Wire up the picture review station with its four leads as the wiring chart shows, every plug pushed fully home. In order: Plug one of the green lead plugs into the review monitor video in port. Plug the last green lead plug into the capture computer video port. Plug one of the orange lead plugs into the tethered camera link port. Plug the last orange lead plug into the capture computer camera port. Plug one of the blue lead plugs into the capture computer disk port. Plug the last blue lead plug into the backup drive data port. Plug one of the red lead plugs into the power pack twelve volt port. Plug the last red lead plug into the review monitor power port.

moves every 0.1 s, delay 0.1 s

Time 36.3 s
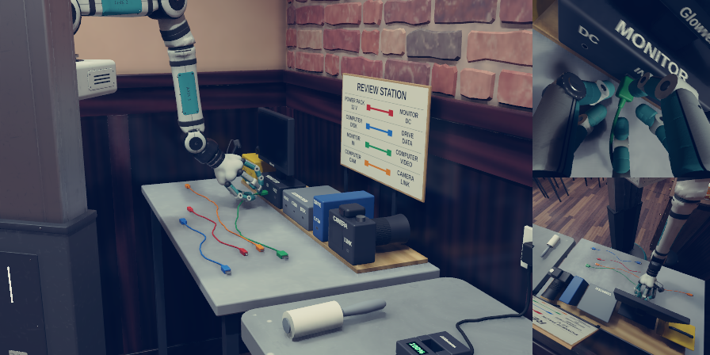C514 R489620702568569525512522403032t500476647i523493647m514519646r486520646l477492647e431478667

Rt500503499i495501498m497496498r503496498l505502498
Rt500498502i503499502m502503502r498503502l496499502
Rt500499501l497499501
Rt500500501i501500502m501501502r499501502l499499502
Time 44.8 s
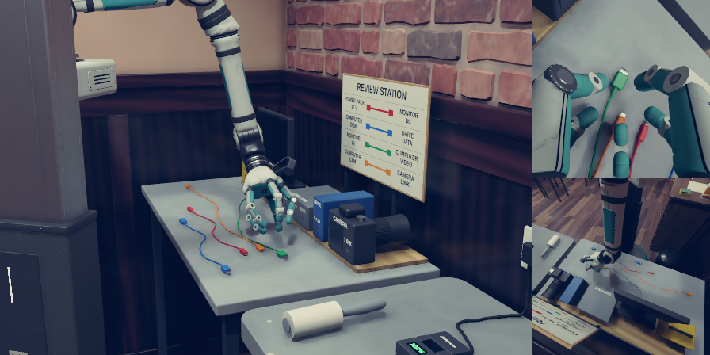C514 R504615606526575440404520482055t500465647i534489646m521529647r479528646l466489646e457471631

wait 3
R498499500
hold
R498499500
hold
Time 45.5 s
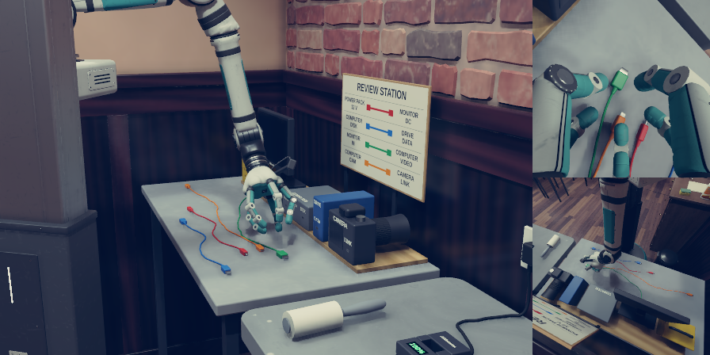C514 R504615606526575440404520482055t500465647i534489646m521529647r479528646l466489646e457471631

hold
R502504491500500499500
R506510483500499499500
R507513479
R506512480
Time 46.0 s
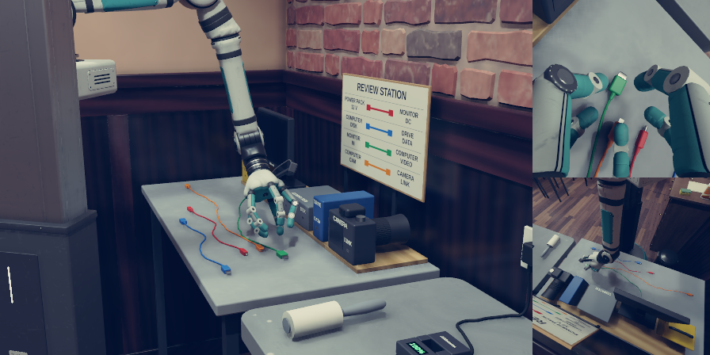C514 R506618601527575440404520482055t500465647i534489646m521529647r479528646l466489646e459475627

R505511485500499499500
R504509489
R503509492
R502509492t500502500i499500500m499498500r501499500l501500500
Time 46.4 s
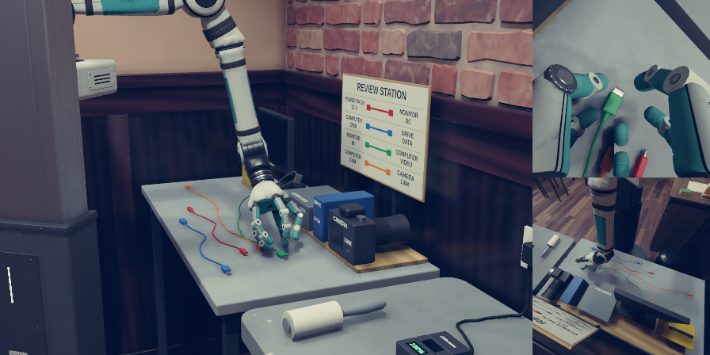C514 R508622596528575440404521481055t500465647i534489646m521529647r479528646l466489646e461478624

R500506495t500505500i496501500m497496500r503496500l504501500
R500503498t500508500i492502500m495493500r505493500l508503500
R500501500t500510500i490503500m494492500r505492500l510503500
R499501500t500505500i494502500m496496500r503496500l506502500
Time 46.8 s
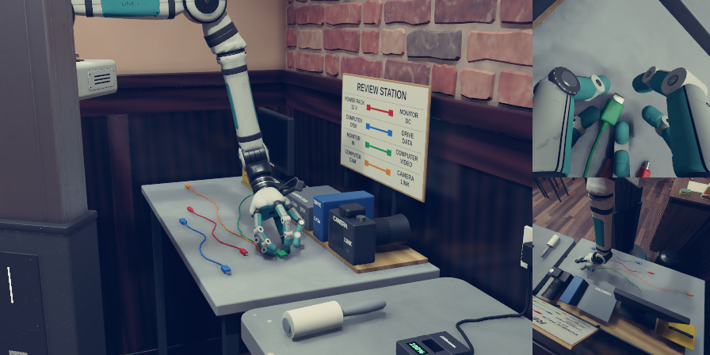C514 R509626593528575440404521481043t500471647i529490646m518524647r483524647l471490647e462482622

Rt500505500i496502500m497496500r499500500l499500500
R499500500t500502499i498501499m498497498r501496498l503502498
R499498500t500508496i490504495m493490494r507489494l512505494
R499494500t500513493i481506489m488483489r513481489l522509489
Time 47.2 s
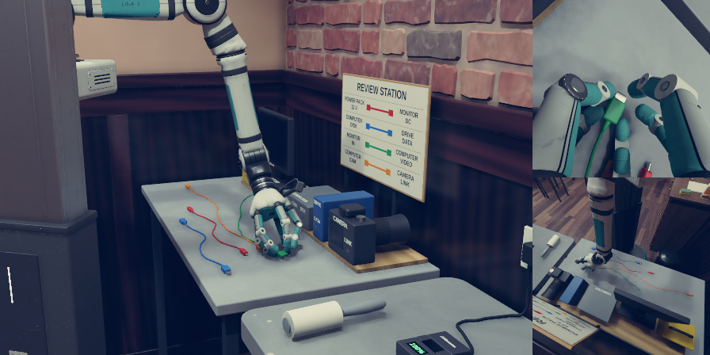C514 R509626594528575440404521481032t500477646i523493646m513518646r485522646l474490646e462482623

R498490500t500516491i477507486m486481486r514477485l525511485
R496487500i484505490m491487490
R494484500t500504498i495502497m494492494r503485492l513513491
R493482500t500499501i500500501m497496498r500490496l508512495
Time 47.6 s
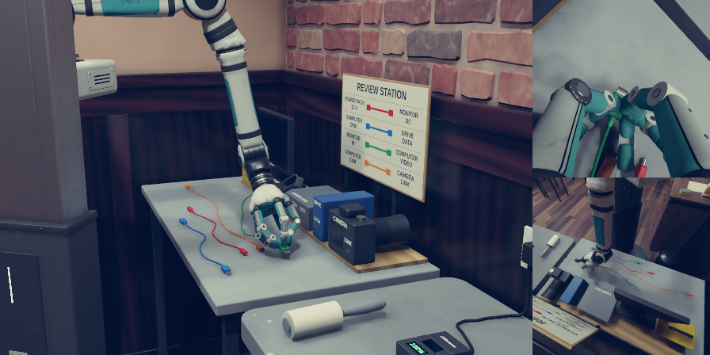C514 R508622594528575440404521481010t500489640i507498638m506509640r497516641l486486642e461477623

R495487499r499490496l507512495
R498495499t500499500i501500500m498497497r499490496l507512495
Rt500499500i502500501m499498498r498491497l505511496
Rt500490505i512496507m506509505r490503505l493505504
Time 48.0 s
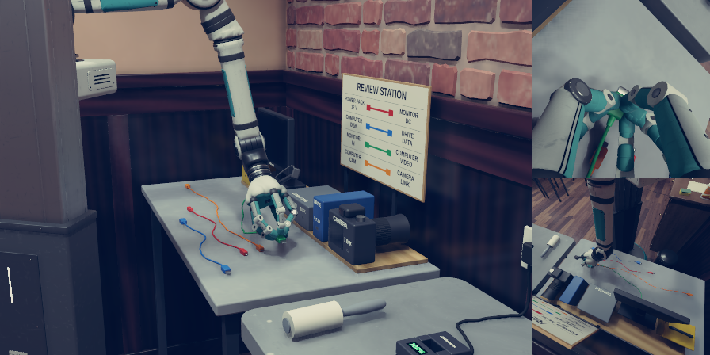C514 R507618594528575440404521481012t500487641i509497639m507509641r496517642l485487643e461473623

Ri512497508m506509506r488503506l492506505
Rt500493504r488501505l492507504
Ri504499502r493498502l496507502
Rl499507500
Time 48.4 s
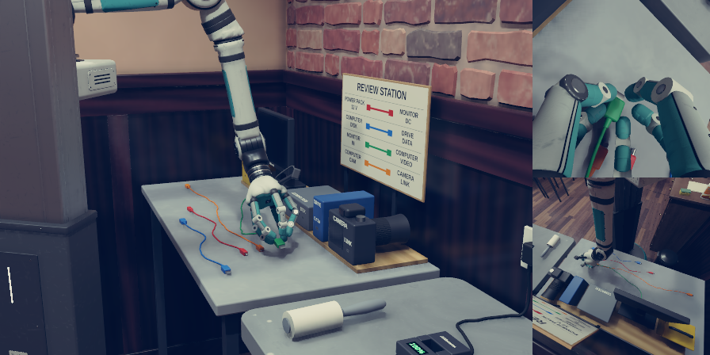C514 R507618594528575440404521481032t500478646i521494647m513517646r485523649l475490649e461474623

Rr498495499l501507499
Rr499494498l503507498
R500499500r500492497l504506497
R506502503r501491496l505506496
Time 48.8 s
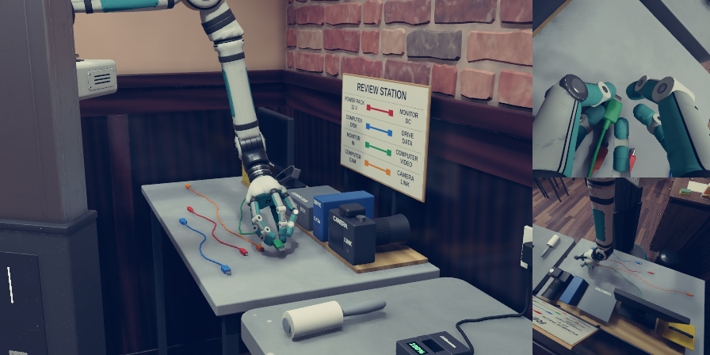C514 R507618594528575440404521481034t500477647i521493647m513518646r483523649l473492649e461474623

R511504505r501490496l506506496
R507503503r501490496l506507496
R501500501r501490496l507508497
R499498500501500500500r501489496l507508497
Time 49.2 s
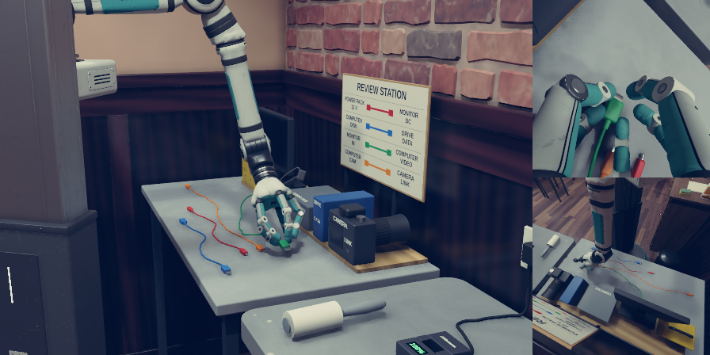C514 R510619595528575440404521481032t500477647i521493647m513518646r485522648l475491648e461476623

Rl507509497
R499499499r500488496l507509496
Rl507510496
Rr500487496
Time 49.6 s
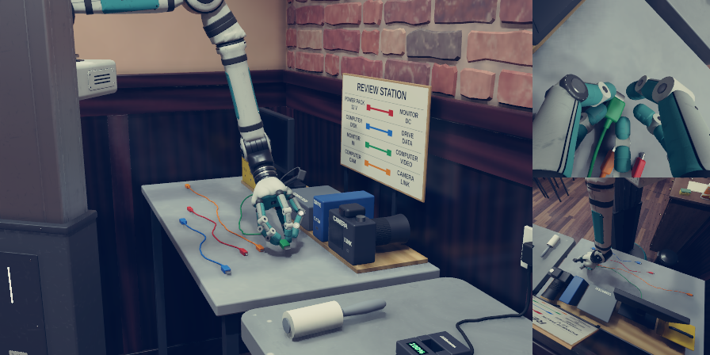C514 R510619595528575440404521481031t500477647i521493647m513518646r487521647l477491647e461476623

R501500501
R506505503r499486495l507511495
R509511504l507512495
R510513505r499486495
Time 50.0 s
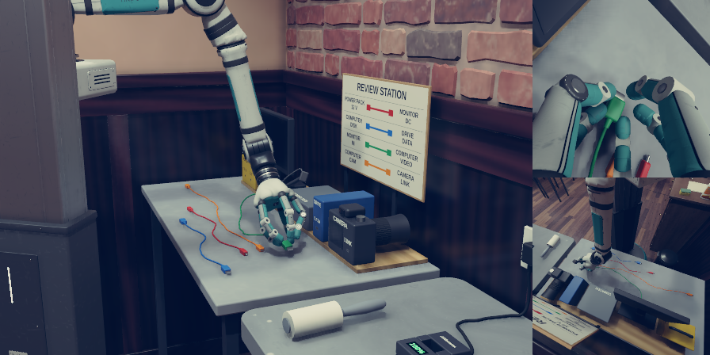C514 R513622596528575440404521481030t500477647i521493647m513518646r488521647l478490647e461479623

R511512506l507513495
R511512505500499500500r498485495
R509510504l507514495
R505505502r497484495
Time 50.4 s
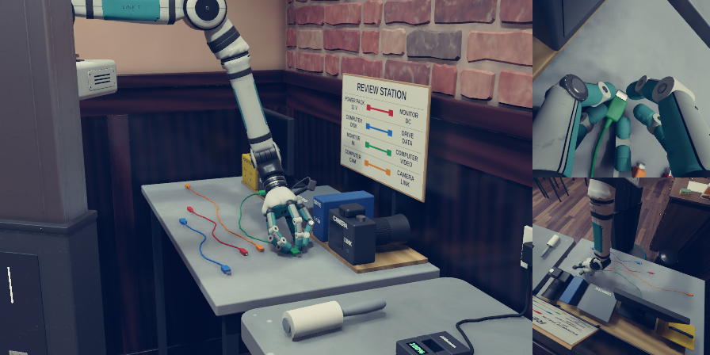C514 R517627598528575440404520481030t500477647i521493647m513518646r489520646l479491647e461485624

Rr496484496
Rr495484496l504514496
Rr494484496l503515496
Rt500498500i503499500m502502500r491487497l500514496
R500499499t500494500i506498500m504505500r488490497l495513497
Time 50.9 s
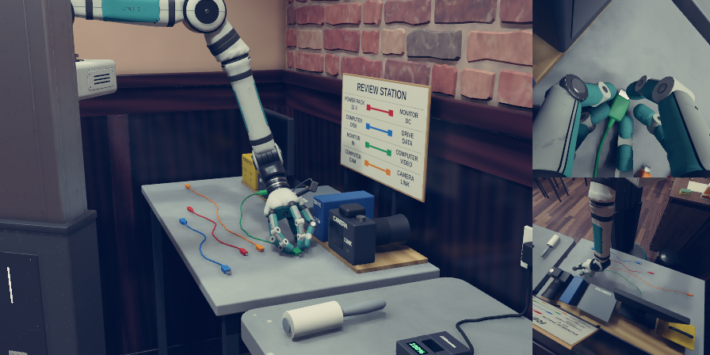C514 R518627599528575440404520480030t500477646i522493647m513518646r492521646l481491645e461487624

Rt500491500i509497500m506508500r484494498l490512498
R499498500t500489500i510497500m507509500r481497498l486510498
Rt500491500i509497500m506508500r479499498l483509499
R498499500r481500499l484508499
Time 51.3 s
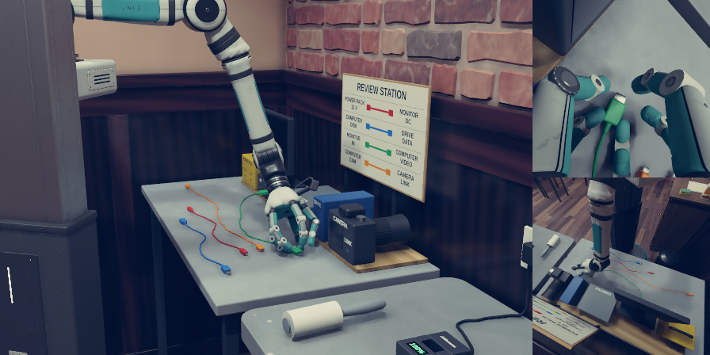C514 R519626599528575440404521480050t500465647i532490647m520528646r482523644l471493643e461486624

R497499500r483500500l486507501
R497500500r486501501l488505502
R498501501r487501501l489505502
R498500501r487501502l490505503
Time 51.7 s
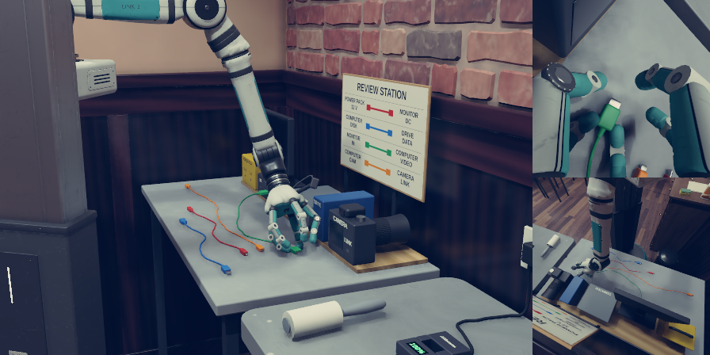C514 R519625599528575441404521480058t500463646i535489647m522530646r474525643l464494644e461485624

R498499500r490503503
R498498500r492503503l491504503
R497495500r494503503
R497490500r496503502l495502502
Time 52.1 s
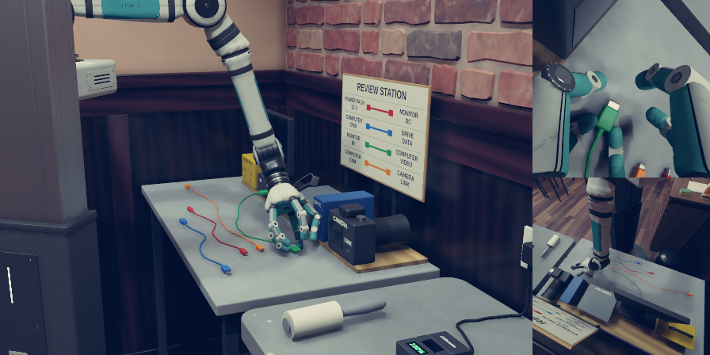C514 R518624599528575441404521480062t500463646i535489647m522530646r469528647l458495647e461483624

R498488500r499502501l498501501
R499491499r502500501l502499501
R499496499r506500500l506495500
Rr509500499l508493499
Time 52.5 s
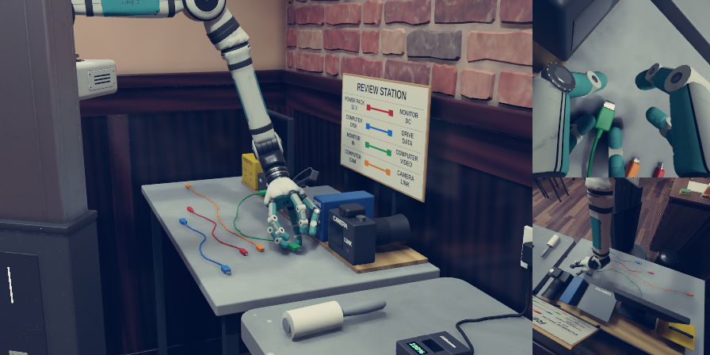C514 R518620599528575441404521480063t500463646i535489647m522530646r468530648l456495648e461480624

Rr508500499l507494499
Rr505500499
R497498502500499500500t500502500i498500500m499499500r504498499l504500499
R492495509500495500500t500504499i494502499m497496499r505495498l507502498
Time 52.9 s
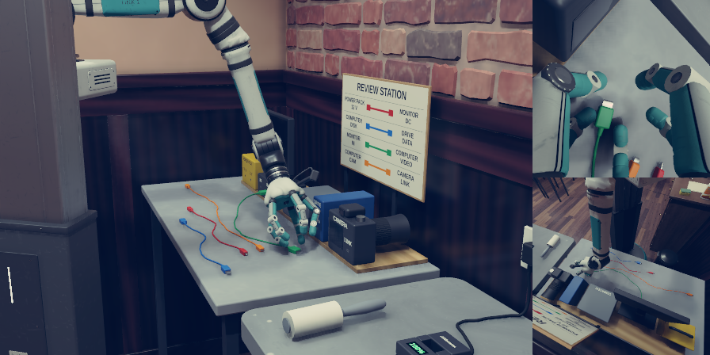C514 R518620599529575441404520480059t500463646i535489647m522530646r478530647l464488647e461480624

R487491516500491500500t500500501i499500500m500501500r501500500l501500500
R483488521500488500500t500499500m500500501r500500501
R482488522499488500500t500500501m500500501r499501501l499500501
R485491518500490500500t500501500i501500500
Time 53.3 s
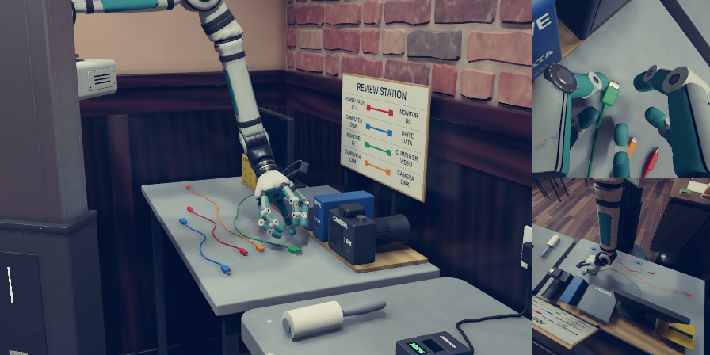C514 R512616608538575446409520464056t500464647i534489646m521529647r479529647l466489647e458473630

R490494512500493500500
R494496506
R498498502500499500500
hold
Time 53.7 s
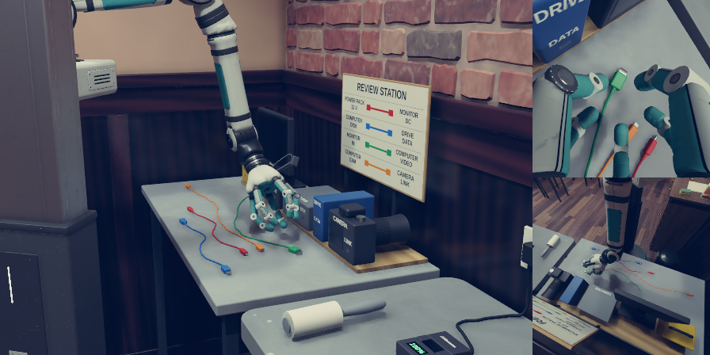C514 R509615612541575448411520458055t500465647i534489646m521528647r479529647l466489647e456470632

hold
R504504492
R510510485
R512513482501500500500
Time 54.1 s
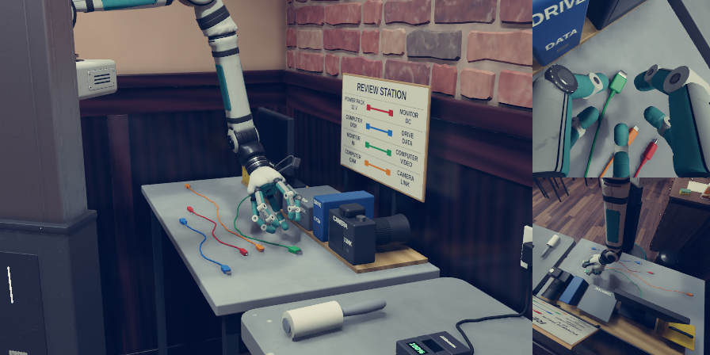C514 R512617609541575448411520459055t500465647i534489646m521528647r479529647l466489647e458473630

R511513483
R509511487
R506509491
R504509492
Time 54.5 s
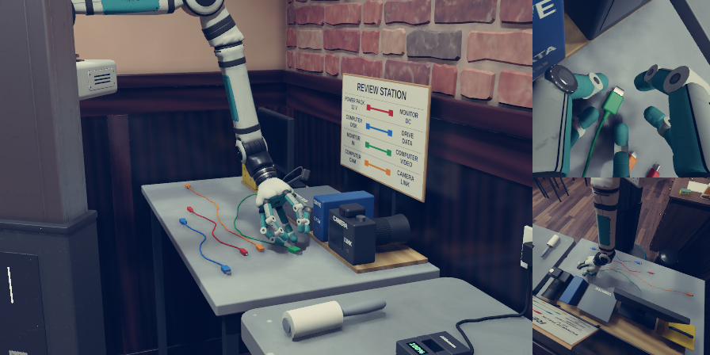C514 R516622603541575449411520459055t500465647i534489646m521528647r479529647l466489647e460477626

R504509493t500502500i499500500m499498500r501498500l503500500
R503506496t500506500i495501500m497495500r503495500l506502500
R500503498t500509500i492503500m495493500r505493500l509503500
R499501500t500506500i490503500m495494500r506491500l506502500
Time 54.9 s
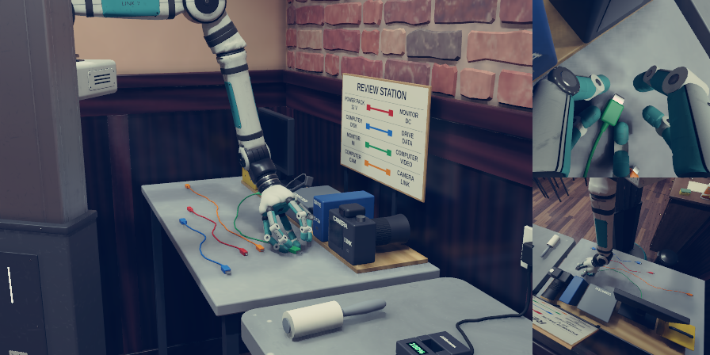C514 R518626601541575449411520459045t500470647i530490647m518524647r482525647l471491647e461482624

R499501500t500506500i495502500m496495500r503495500
Rt500505500i495502500m497496500r499500499l500501499
R499500499t500502499i497501499m498497498r502495498l505503498
R499498499t500507496i489504495m493491494r508487494l514506494
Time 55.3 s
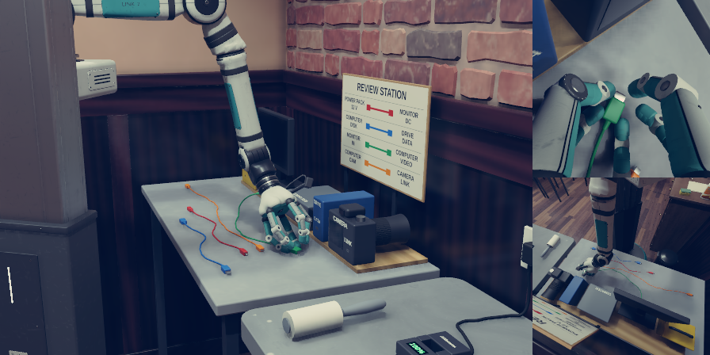C514 R518626601541575449411520459035t500477647i524492647m514520647r484523647l474490647e461482624

R499494500t500513492i481506489m488484488r513480488l522509488
R498490500t500516491i478507486m486481486r514476484l525511484
R496487499t500510494i485505490m491487490r509479486l519513486
R494484499t500504498i494502496m494492494r504484491l513514490
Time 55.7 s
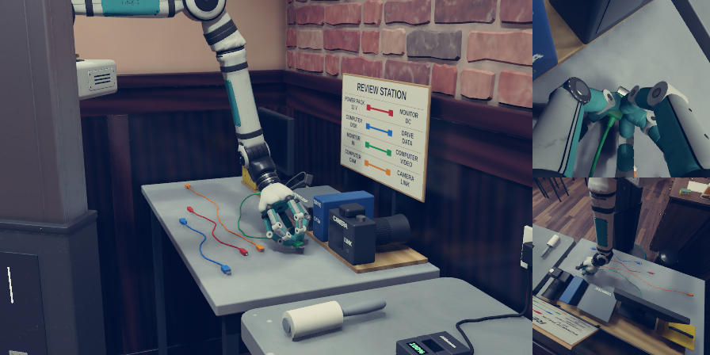C514 R517623601541575449411520459010t500489640i507497638m506509639r496516642l487486642e461479624

R493482500t500502499i497501498m495493495r503485492l511515492
R495487500t500501500m496494496r502486493
Rt500501500i498501499m496495497r502487493l510514493
Rt500500499i498501499m497495497r501487494l509514493
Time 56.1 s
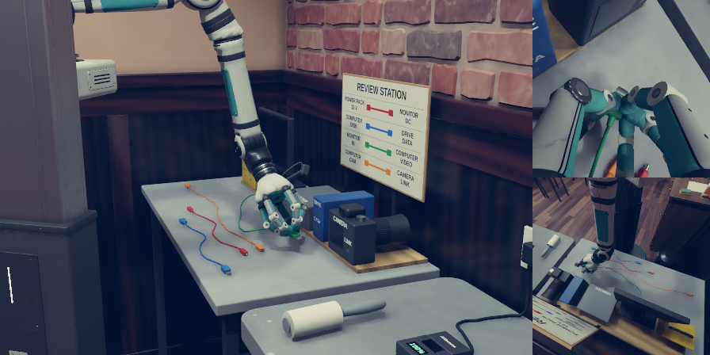C514 R515618601541575449411520459011t500488641i508497638m506509640r496516642l486486643e460473624

Rt500499500i499501500m498496498r501488495l508513494
Ri501500500m498498498r500490495l506512495
Rr500489495
Ri499501499m498497497l508513494
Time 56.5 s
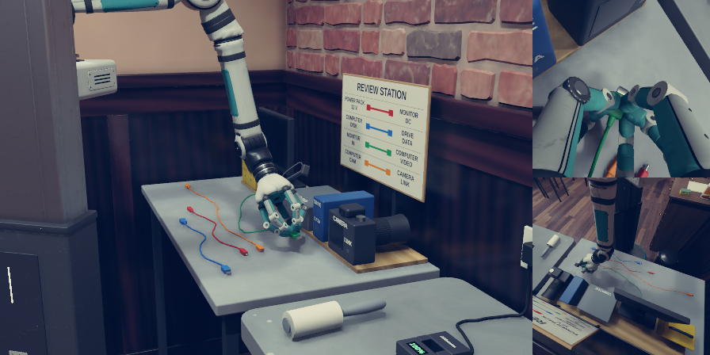C514 R515618601541575449411520459012t500487641i509496639m507509640r496517643l486486643e460473624

Rt500501500i497501499m497495497r502487494l509513494
Rt500503499i496502498m496494496r502486493l511514493
R496498503500498500500t500501499i498501499m497496497r501487494l508513494
R491495510500494499500t500506496i492503494m493490492r505482489l515516488
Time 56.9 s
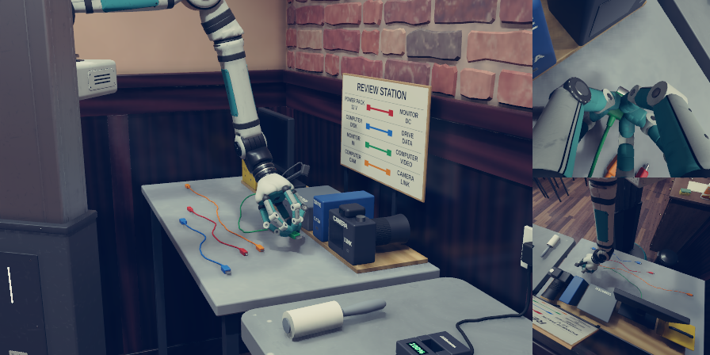C514 R515618601541575449411520458012t500487641i509497639m507509640r496516642l486486643e460473624

R485492519500490498500t500502499i497502498m496495496r502486493l510514492
R481491527500487498500t500498501i502500501m498498499r499490496l505512496
R481493532500485498500t500505497i493503495m493491492r504482489l514515489
R484496536499484498500t500507496i491503493m492489491r506480487l516516487
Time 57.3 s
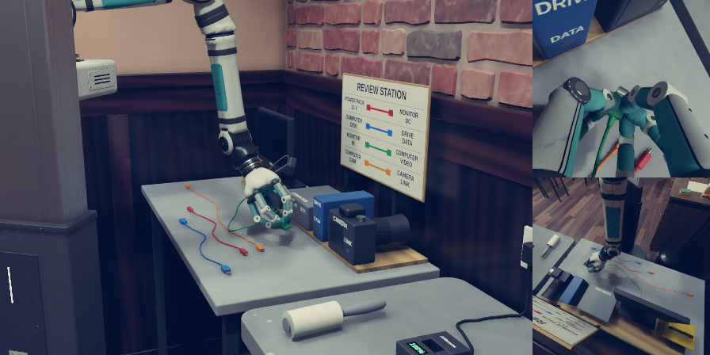C514 R509615611551574456420522444012t500487641i509497639m507509640r496517643l486486643e458469629

R486499538499483498500
R488500540500483498500r505481488
R489501540500484498500i493503495
R489501540500484498500
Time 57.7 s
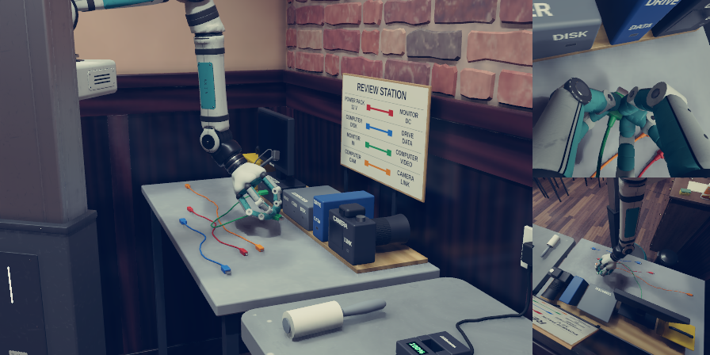C514 R503615631564572472439524424011t500488640i507497637m507509640r497516642l487486642e451469642

R488501540500483498500
R488501540500483498500
R489501539500483497500
R490500539500483497500
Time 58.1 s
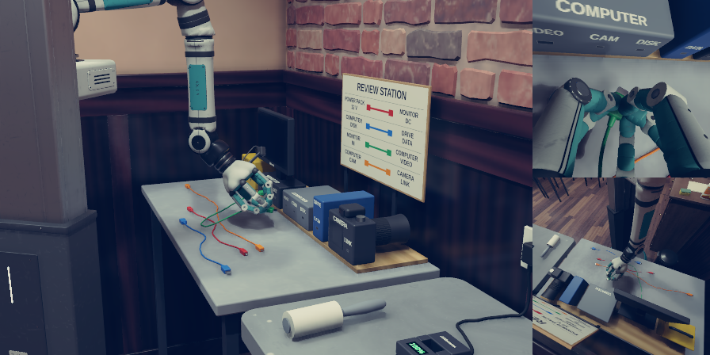C514 R499616650571569489462525411011t500488640i507497637m507509640r497516642l487486642e446471651

R495502537500483498500
R504506531500484498500
R511508524500486498500
R514507516500489499500
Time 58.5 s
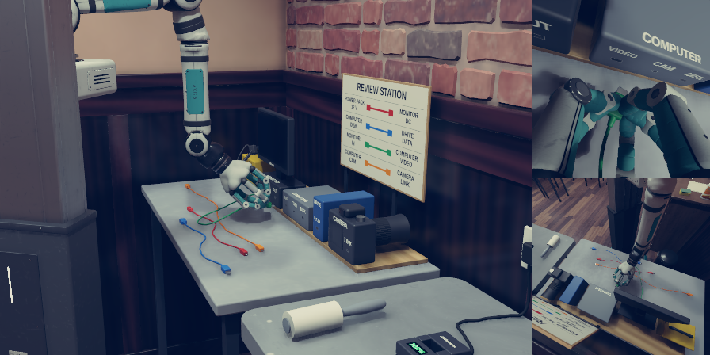C514 R499618663574567503482525405011t500488640i507497637m507509640r497516642l487486642e444474654

R512505509500493500500
R506502503501497500500
hold
R499499499
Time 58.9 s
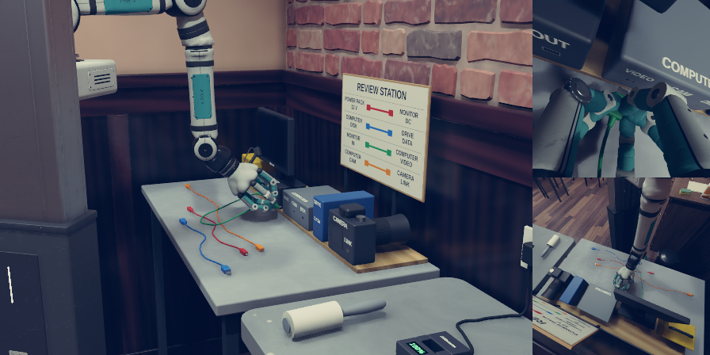C514 R503620667574567510490525404011t500488640i507497637m507509640r497516642l487486642e446477652

hold
R500499499500498499500
R502499496500494497500
R503500494501491496500
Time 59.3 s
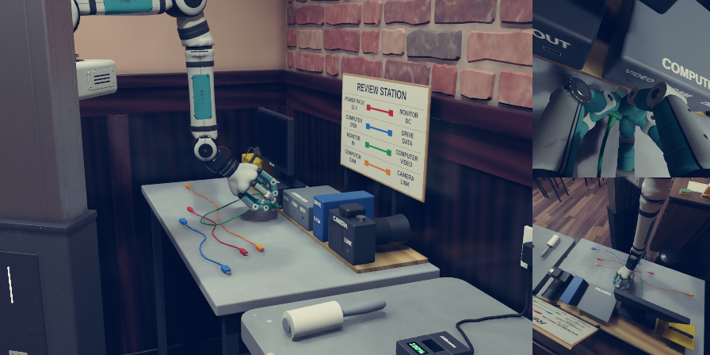C514 R503620667574566512493525404011t500488640i507497637m507509640r497516642l487486642e446477652

R503500494501490495500
R503499495501490495500
R503499495501491496500
R502500497501494498500
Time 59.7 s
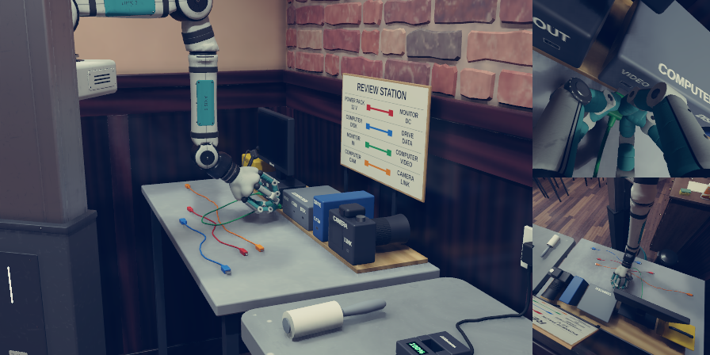C514 R505620665576560525510526404011t500488640i507497637m507509640r497516642l487486642e451480645

R502500499
R503499501
R502498501
R502498500
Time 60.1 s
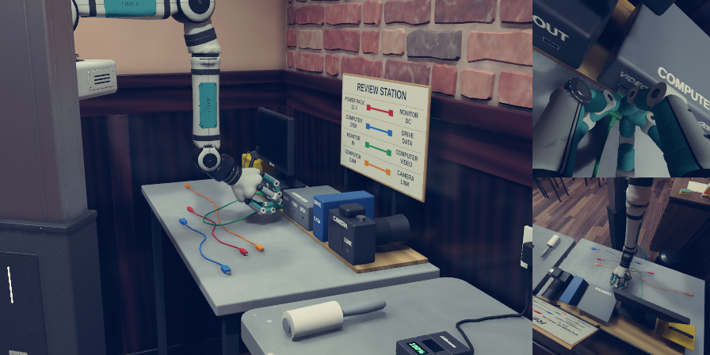C514 R507620666576560527513527404011t500488640i507497637m507509640r497516642l487486642e452481644

R502499500
R502499500
R502499501m491489490r504481489l515516488
R503499501
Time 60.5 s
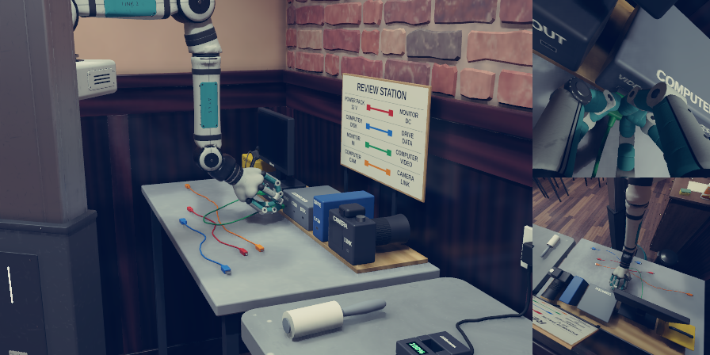C514 R507620666576560527513527404011t500488640i507498637m507509640r497516642l487486642e452481644

hold
R502499500
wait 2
R502499500501500498500
R501499500503501492500
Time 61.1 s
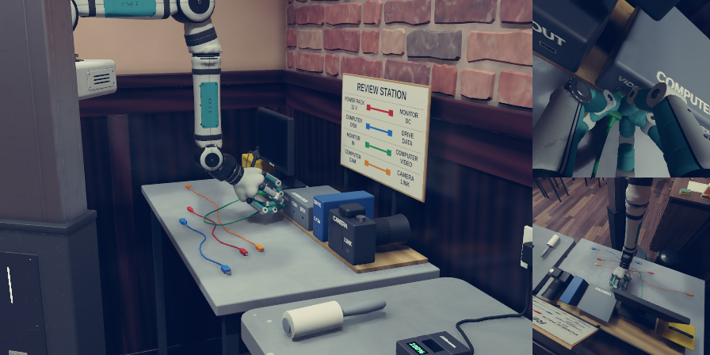C514 R508620666576559527513527405011t500488640i507498637m507509640r497516642l487486642e452481644

R500500500504501489500
R501499500502500492500m492489491r505481488
R504498501l516516488
R506498502
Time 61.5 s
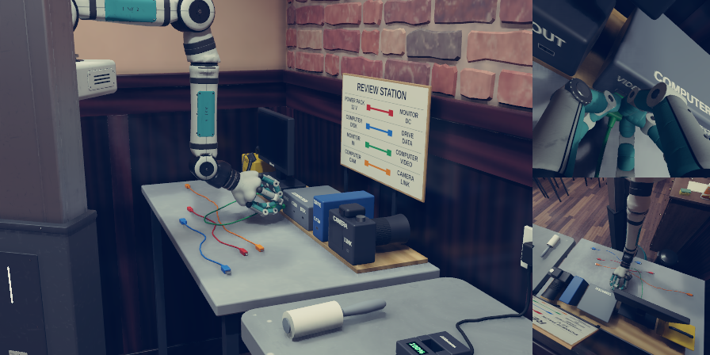C514 R508620666582550528515528405010t500489640i507498637m507509640r497516642l487486642e452487645

R506498502
R506498502
hold
hold
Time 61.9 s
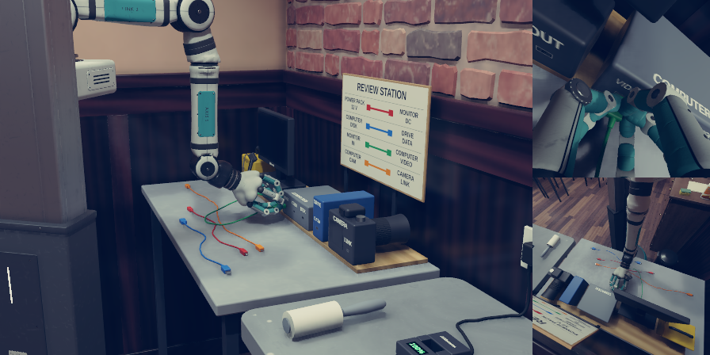C514 R509620666582550528515528405010t500489640i507498637m507509640r497516642l487486642e452487645

Rt500503498i495501497m493491493r503483490l513515490
R500499499500500500500t500497501i503499502m497497498r498490496l506512495
Rt500491504i511497506m502504503r493497501l497509500
Rt500488505i515496507m505508505r490500503l493507502
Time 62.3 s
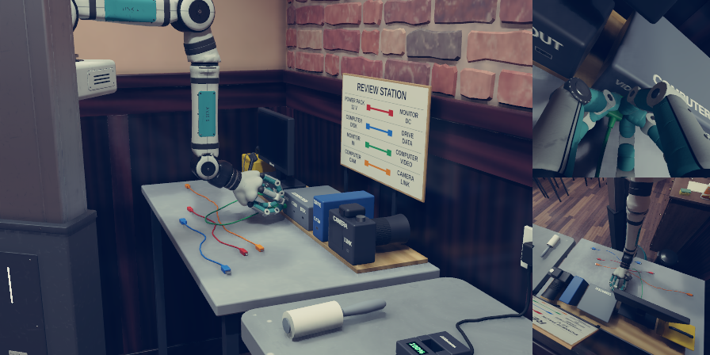C514 R509620666582550528515528405014t500485641i510496639m507509641r496517643l485487643e452487645

Rt500491504
Rt500496502
Rt500503499i498501499m499498499r499494498l503508498
Rt500511494i488504493m492488492r506485491l514511492
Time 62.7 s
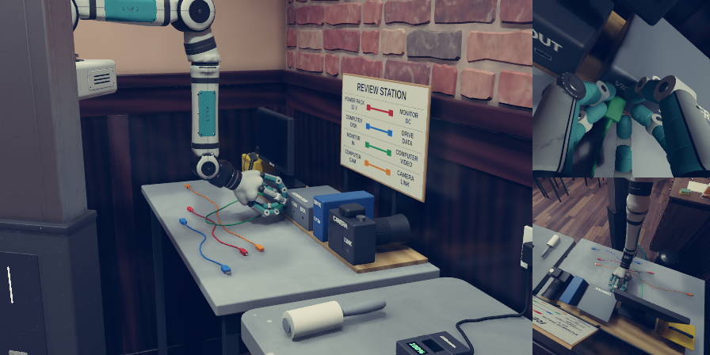C514 R509620667582550528515528405026t500477645i519494643m511516644r491519645l481488644e452487645

Rt500511494i486504493m492488491r507484491l515512491
R499500499t500512493i483505490m490486489r509479487l519514487
Rt500508496r507480488l517515488
Rt500501500i498502499m499498499r502486493l510512493
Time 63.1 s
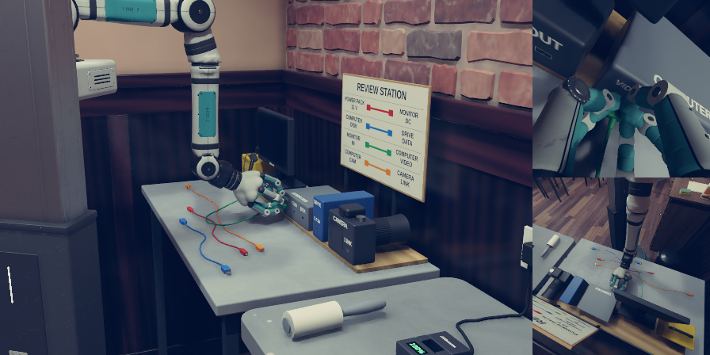C514 R509620667582550528515528405008t500488639i508496638m504506637r496517642l486487642e452487645

Rt500494504i507499504m503505505r497493499l501509499
Rt500489505i514497506m507511507r492499502l493506502
Ri512498505m507511507r492499502l494506502
Rt500501499i499501499m499500500r499490496l505509497
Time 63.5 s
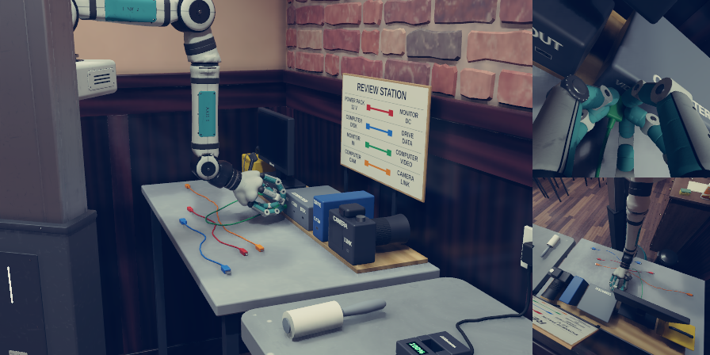C514 R509620666582550528515528405021t500480644i517494643m508512642r493519644l483488644e452487645

Rt500512494i484505491m491487491r507482489l517513490
Rt500516491i479507487m488482486r510478485l521514485
Rt500510494i485505490m491488489
Rt500503499i495502497m493492493r505483490l514515490
